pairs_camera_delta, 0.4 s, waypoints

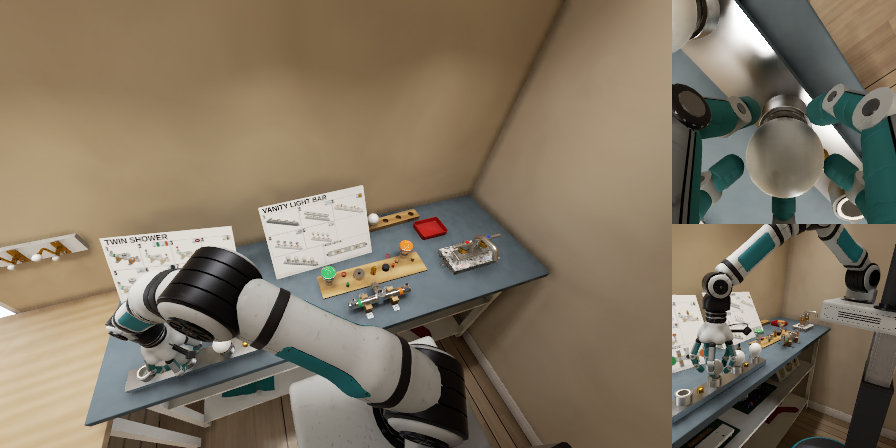R -459 387 762, 0 69 73, -96 19 -18, 60, tips 0 -38 147, 36 -12 147, 22 30 147, -22 30 147, -36 -12 146. Base. Camera 910, 0 -69 -72

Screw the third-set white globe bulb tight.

position x=+0 y=+0 z=+0 rotation rx=+0.0 ry=-2.7 rz=-2.9 grip=-4 thumb thumb_x=+0 thumb_y=+3 thumb_z=+0 index index_x=-3 index_y=+1 index_z=+0 middle middle_x=-2 middle_y=-2 middle_z=+0 ring ring_x=+1 ring_y=-2 ring_z=+0 little little_x=+2 little_y=+1 little_z=+0 | base forward=+0 left=+0 turn_left=+0.0
